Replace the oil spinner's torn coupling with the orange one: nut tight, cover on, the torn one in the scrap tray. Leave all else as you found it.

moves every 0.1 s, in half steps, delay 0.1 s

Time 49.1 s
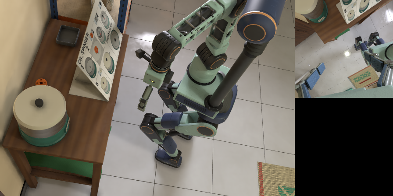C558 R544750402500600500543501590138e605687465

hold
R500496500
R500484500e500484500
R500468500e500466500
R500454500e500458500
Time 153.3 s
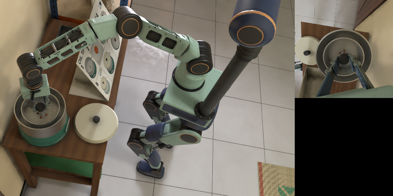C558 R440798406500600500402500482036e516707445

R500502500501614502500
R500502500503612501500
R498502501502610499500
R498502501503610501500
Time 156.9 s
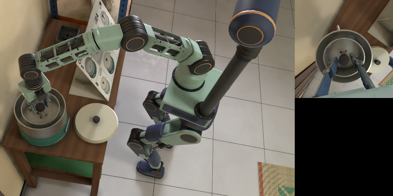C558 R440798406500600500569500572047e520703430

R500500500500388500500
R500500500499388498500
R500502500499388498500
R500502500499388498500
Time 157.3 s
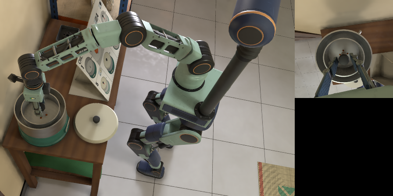C558 R440798406500600500490500599047e519703434

R500500500500388500500
R500500500498390501500
R500498500499388498500
R501500502499388498500
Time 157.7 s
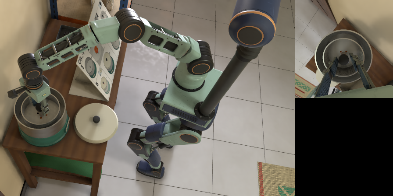C558 R440798406500600500418500557047e518704439

R500500500500390500500
R501500502500390500500
R502500499500388500500
R500502500500386500500e491514527
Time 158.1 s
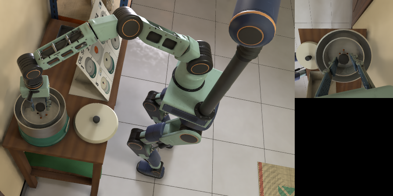C558 R440798406500600500403500476047e516706444

R500500500500388500500
R500500500499390498500
R500500500499410498500
R500500500500436500460
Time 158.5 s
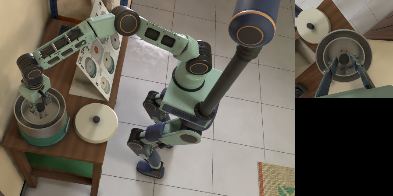C558 R440798406500600500453500412047e514709449

R500500500500464500460
R499500498500488500460
R501500502500498500463
hold
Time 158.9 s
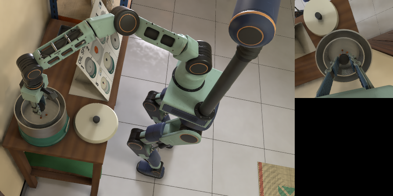C558 R440798406500600500474500403036e514710450

hold
R501500502500502500500
R501500502500526500500
R500500500500556500500
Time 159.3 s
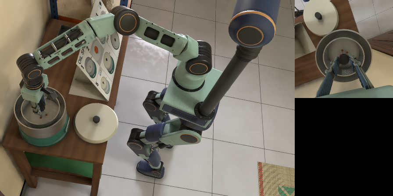C558 R440798406500600500472500404036e514710450

R500500500500584500500
R500500500500604500500
R500502500500610500500
R500502500501610502500
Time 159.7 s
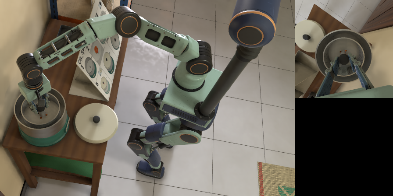C558 R440798406500600500418500443036e515708447

R500502500501612502500
R500502500500612500500
R498502501500614500500
R498502501503614501500
